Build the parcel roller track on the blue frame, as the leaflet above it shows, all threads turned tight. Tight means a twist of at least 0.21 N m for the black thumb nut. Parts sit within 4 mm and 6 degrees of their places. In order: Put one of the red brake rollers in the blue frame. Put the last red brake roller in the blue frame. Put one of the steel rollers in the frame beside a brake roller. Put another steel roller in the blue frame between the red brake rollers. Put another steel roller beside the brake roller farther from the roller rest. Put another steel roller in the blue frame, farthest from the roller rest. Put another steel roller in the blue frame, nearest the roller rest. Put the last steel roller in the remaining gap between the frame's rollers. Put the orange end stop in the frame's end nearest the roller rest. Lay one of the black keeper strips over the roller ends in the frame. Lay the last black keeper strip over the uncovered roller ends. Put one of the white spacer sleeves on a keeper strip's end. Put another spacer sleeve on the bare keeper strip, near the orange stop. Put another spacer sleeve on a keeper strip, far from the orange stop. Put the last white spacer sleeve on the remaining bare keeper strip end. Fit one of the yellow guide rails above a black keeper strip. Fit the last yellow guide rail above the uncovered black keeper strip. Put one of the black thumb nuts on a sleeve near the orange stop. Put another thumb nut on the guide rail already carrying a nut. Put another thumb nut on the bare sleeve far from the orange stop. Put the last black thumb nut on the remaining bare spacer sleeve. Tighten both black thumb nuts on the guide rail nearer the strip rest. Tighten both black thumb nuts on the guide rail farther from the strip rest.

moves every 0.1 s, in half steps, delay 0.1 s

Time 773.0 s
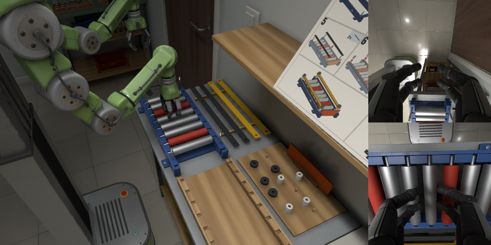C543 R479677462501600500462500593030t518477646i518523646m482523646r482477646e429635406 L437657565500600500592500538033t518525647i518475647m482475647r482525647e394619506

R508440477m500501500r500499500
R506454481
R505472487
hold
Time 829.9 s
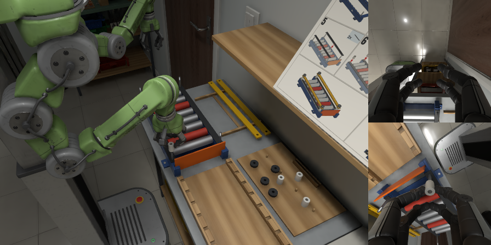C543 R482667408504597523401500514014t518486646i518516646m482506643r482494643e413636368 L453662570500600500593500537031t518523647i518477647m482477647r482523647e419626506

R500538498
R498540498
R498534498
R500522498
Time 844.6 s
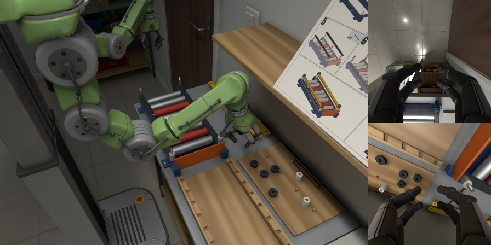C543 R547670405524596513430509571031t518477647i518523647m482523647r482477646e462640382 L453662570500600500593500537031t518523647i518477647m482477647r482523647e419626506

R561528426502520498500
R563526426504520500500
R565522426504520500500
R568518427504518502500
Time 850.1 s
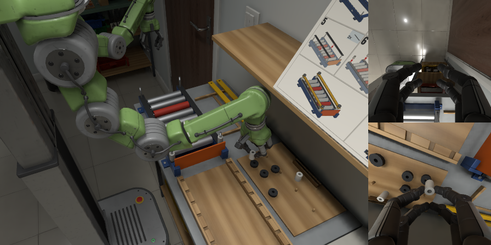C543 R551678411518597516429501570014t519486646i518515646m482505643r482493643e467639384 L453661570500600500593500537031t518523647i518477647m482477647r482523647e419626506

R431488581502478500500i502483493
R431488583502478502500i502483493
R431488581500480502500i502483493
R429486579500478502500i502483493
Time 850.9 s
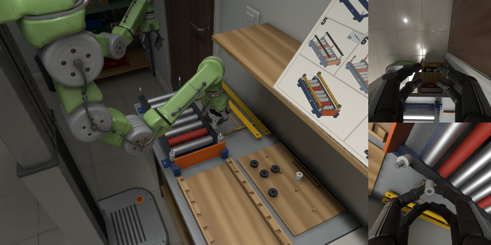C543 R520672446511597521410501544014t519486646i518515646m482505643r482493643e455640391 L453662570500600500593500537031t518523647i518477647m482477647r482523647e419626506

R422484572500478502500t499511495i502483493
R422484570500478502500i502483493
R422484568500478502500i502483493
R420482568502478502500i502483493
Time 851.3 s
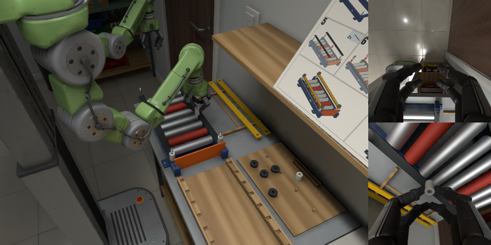C543 R502669462508597521404501529014t518486646i518515646m482505643r482493643e452639395 L453662570500600500593500537031t518523647i518477647m482477647r482523647e419626506

R418482566502480502500i502483493
R417482562500480502500i502483493
R417480558500478502500i502483493
R413480556502478502500i502483493
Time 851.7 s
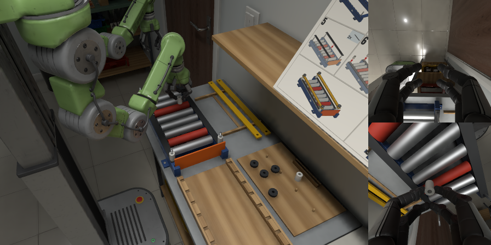C543 R484665477503598522401501513014t518486646i518515646m482505643r482493643e449637401 L453662570500600500593500537031t518523647i518477647m482477647r482523647e419626506

R413480554502480502500i502483493
R413480554500480502500i502483493
R410480553500478502500i502483493
R410480551502478500500i502483493
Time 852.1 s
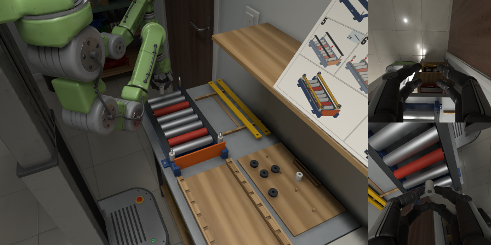C543 R465661490499598522400500497014t518486646i518515646m482505643r482493643e446634409 L453662570500600500593500537031t518523647i518477647m482477647r482523647e419626506

R408480551502480500500i502483493
R410482547502480502500i502483493
R425486539502482502500i502483493
R448492529500488502500i502483493
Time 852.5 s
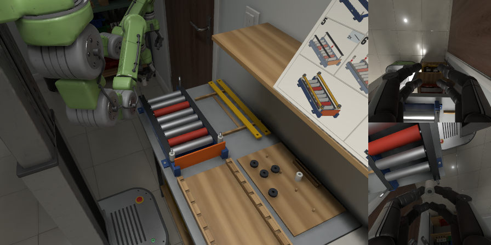C543 R446658500496597522402500482014t518486646i518515646m482505643r482493643e441631417 L453662570500600500593500537031t518523647i518477647m482477647r482523647e419626506

R473502517500494502500i502483493
R491508507i502483493
R498508502i502483493
R500506498i502483493
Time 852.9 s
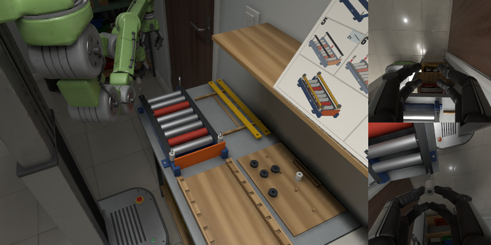C543 R442659503495598522402500480014t518486646i518515646m482505643r482493643e440631420 L453662570500600500593500537031t518523647i518477647m482477647r482523647e419626506

R500502498i502483493
Rt500510496i502483493
Ri502483493
Ri502483493
Ri502483493
Ri502483493
Ri502483493
Ri502483493
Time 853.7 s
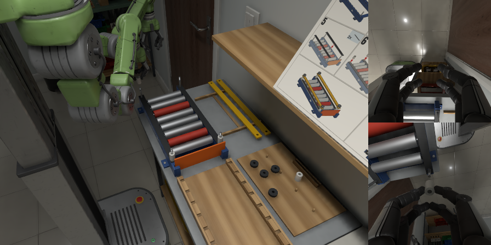C543 R442660503495597522402499480014t518486646i518515646m482505643r482493643e440631420 L453662570500600500593500537031t518523647i518477647m482477647r482523647e419626506

Ri502483493
R500498496i502483493
Ri502483493
Ri502483493
Ri502483493
Ri502483493
R500500496i502483493
R499504492i502483493
R499508488i502483493
R501512486500500498500i502483493
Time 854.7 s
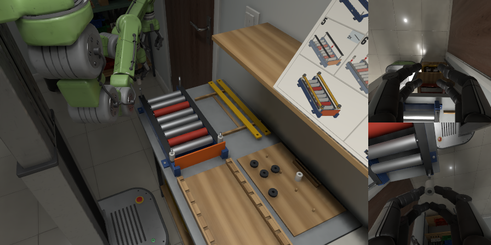C543 R442661502495597522402499480014t518486646i518515646m482505643r482493643e440632418 L453662570500600500593500537031t518523647i518477647m482477647r482523647e419626506

R501514488i502483493
R499514490i502483493
R499514494i502483493
R500512496i502483493
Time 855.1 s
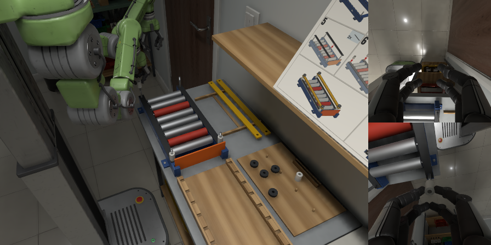C543 R443664501496598522402500480014t518486646i518515646m482505643r482493643e440633416 L453662570500600500593500537031t518523647i518477647m482477647r482523647e419626506

R500506498i502483493
Ri502483493
Ri502483493
Ri502483493
Ri502483493
R500502496i502483493
R500510496i502483493
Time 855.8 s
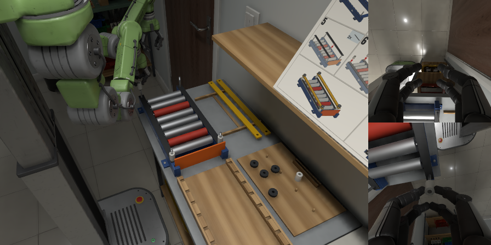C543 R443665501496598522402500480014t518486646i518515646m482505643r482493643e440634416 L453662570500600500593500537031t518523647i518477647m482477647r482523647e419626506

R498524498i502483493
R498536498i502483493
R500538498i502483493
R500536496i502483493
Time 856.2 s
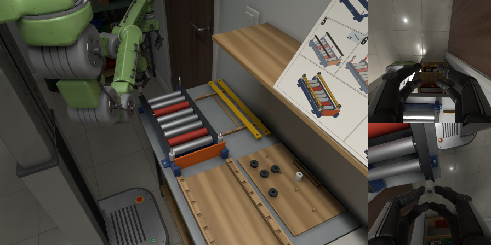C543 R443672501496598521402500480014t518486646i518515646m482505643r482493643e440636414 L453662570500600500593500537031t518523647i518477647m482477647r482523647e419626506

R500528496i502483493
R498518496i502483493
R498508498i502483493
R500502498i502483493
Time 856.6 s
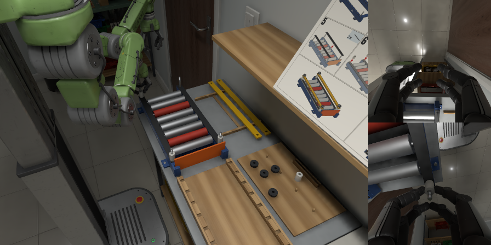C543 R443677501496598522402500480014t518486646i518515646m482505643r482493643e439637413 L453662570500600500593500537031t518523647i518477647m482477647r482523647e419626506

Ri502483493
Ri502483493
Ri502483493
Rt500505498i501491497m500497499r500503499
Rt500499500i500499500m500499500r500501500
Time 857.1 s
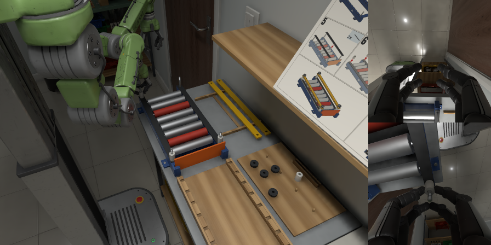C543 R443677501496598522402500480014t518485646i518515646m482506643r482493643e439637413 L453662570500600500593500537031t518523647i518477647m482477647r482523647e419626506

Ri500501500m500501500r500499500
Rt500499500i500502500m500502500r500498500
Rt500499500i500502500m500502500r500498500
Rt500498500i500502500m500503500r500497500
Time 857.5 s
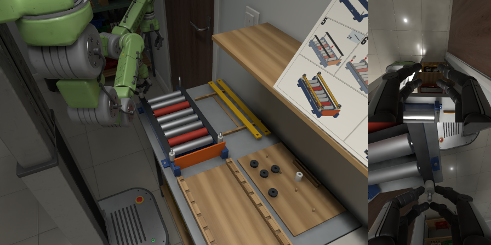C543 R443677501496598522402500480019t518483646i518518647m482508644r482491643e439637413 L453662570500600500593500537031t518523647i518477647m482477647r482523647e419626506

Rt500493500i500506500m500511502r500490502
Rt500494500m500513502r500489502
Rm500511502r500490502
Rm500507502r500494502
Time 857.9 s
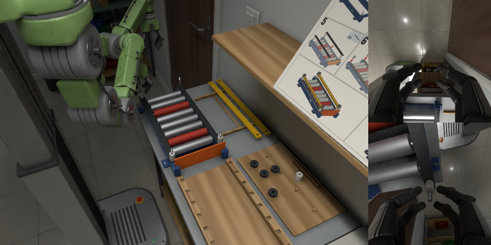C543 R443677501496598522402500480030t518477647i518523647m482519645r482481645e439637413 L453662570500600500593500537031t518523647i518477647m482477647r482523647e419626506

R498490498m500504501r500496501
R498476498
R501460494
R509448489500502500500
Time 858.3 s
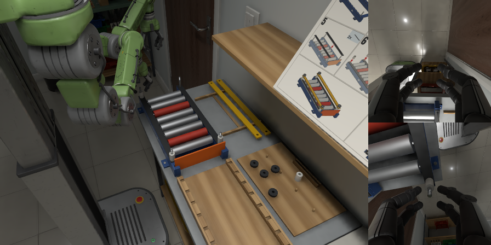C543 R443673500496597522402500480031t518477646i518524647m482523647r482477646e440636414 L453662570500600500593500537031t518523647i518477647m482477647r482523647e419626506

R528454475500508500500
R552478457500514500500
R571498441500520500500
R582506434500524500500
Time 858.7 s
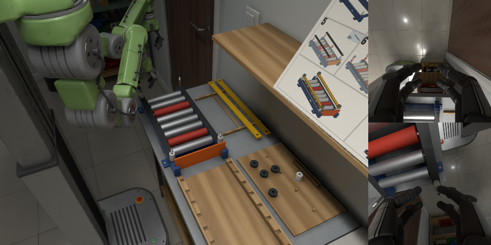C543 R454667492498597523401500490031t518477646i518524647m482523647r482477646e442637408 L453662570500600500593500537031t518523647i518477647m482477647r482523647e419626506

R586512432500524500500
R586512430498522500500
R584512430498524498500
R584514432500524498500
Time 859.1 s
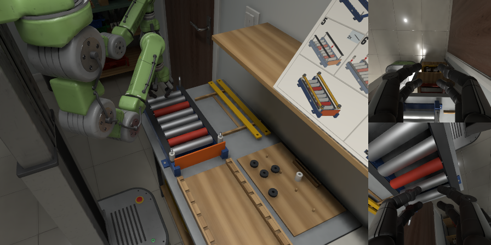C543 R473669478501597523400500507031t518477646i518524647m482523647r482477646e445640398 L453662570500600500593500537031t518523647i518477647m482477647r482523647e419626506

R586514432500524498500
R586512432500524498500
R586512432498524498500
R586510432498524498500
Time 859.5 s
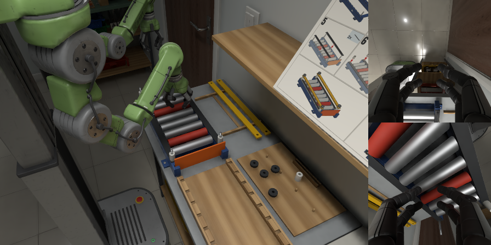C543 R492672463506597522403500525031t518477646i518524647m482523647r482477646e447641391 L453662570500600500593500537031t518523647i518477647m482477647r482523647e419626506

R586512430500524498500
R586512430500524498500
R586510432500524498500
R586510432500524500500
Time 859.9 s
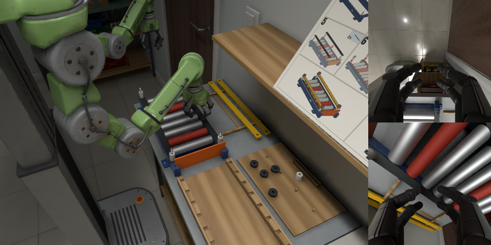C543 R511675448510597521409500542031t518477646i518524647m482523647r482477646e450642388 L453662570500600500593500537031t518523647i518477647m482477647r482523647e419626506

R586510432498524500500
R586510434498522498500
R586510432500524498500
R584510432500524498500
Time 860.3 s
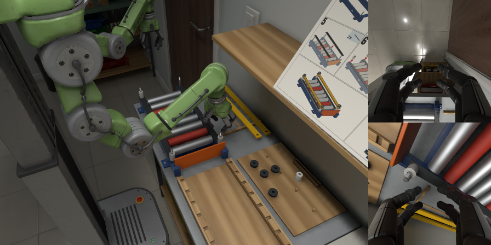C543 R531677433513597519418500558031t518477646i518524647m482523647r482477646e457641388 L453662570500600500593500537031t518523647i518477647m482477647r482523647e419626506

R584508432500524498500
R586508432500524498500
R586506432498524498500
R586506432498524498500
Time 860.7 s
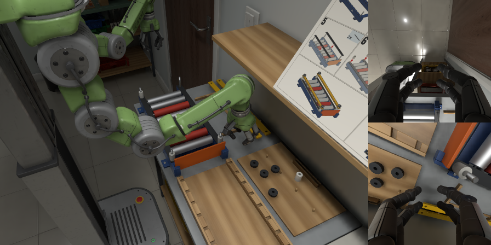C543 R550679419516597516430500571031t518477646i518524647m482523647r482477646e468638387 L453661570500600500593500537031t518523647i518477647m482477647r482523647e419626506

R586506432500524498500
R584506432500524498500
R584504434498524498500
R586504434500524500500
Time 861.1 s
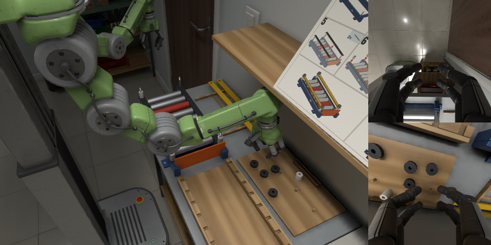C543 R569681404519597513444500583031t518477646i518524647m482523647r482477646e482633384 L453661570500600500593500537031t518523647i518477647m482477647r482523647e419626506

R586504434500524500500
R586502434498522498500
R575502443498520498500
R554500459500516498500
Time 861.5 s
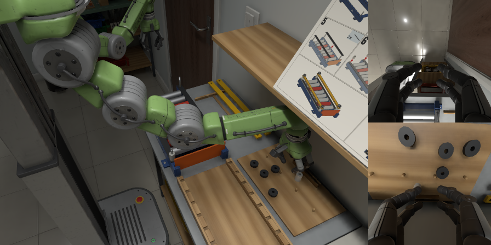C543 R587682390519598509458500591031t518477646i518524647m482523647r482477646e498622380 L453661570500600500593500537031t518523647i518477647m482477647r482523647e419626506

R530498475500510498500
R511498491
R502498498
hold
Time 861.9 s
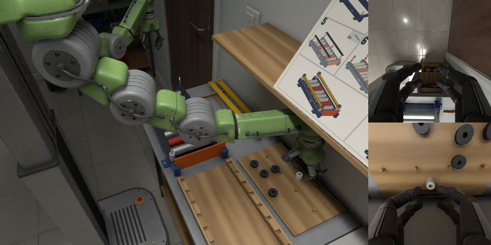C543 R592683386520598508462500593031t518477646i518524647m482523647r482477646e502618379 L453661570500600500593500537031t518523647i518477647m482477647r482523647e419626506

hold
hold
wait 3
R496498500
hold
